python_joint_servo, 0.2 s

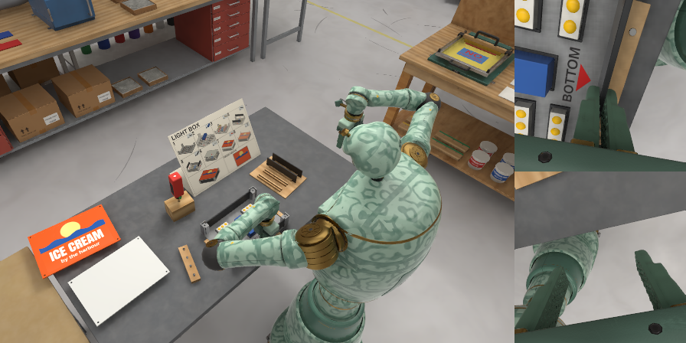R joints 117 77 -99 134 -117 118 18, 319 -312 317, 0 0 -100, 0 -100 0, 68. L joints 62 37 -93 117 88 -99 -156, 330 125 49, -1 0 -100, -100 0 1, 4. Torso joints 393. Base. Camera -185 758 1305, 46 -50 -73, -70 -71 5
right.servo_j([2.050, 1.338, -1.720, 2.340, -2.035, 2.068, 0.309])
right.gripper.move(0.068)
left.servo_j([1.089, 0.642, -1.622, 2.047, 1.529, -1.732, -2.723])
left.gripper.move(0.004)
torso.move(0.393)
base.move(0.000, 0.000, 0.000)

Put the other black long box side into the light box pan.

right.servo_j([2.050, 1.337, -1.720, 2.339, -2.035, 2.067, 0.308])
left.servo_j([1.081, 0.640, -1.622, 2.039, 1.516, -1.723, -2.732])
left.gripper.move(0.000)
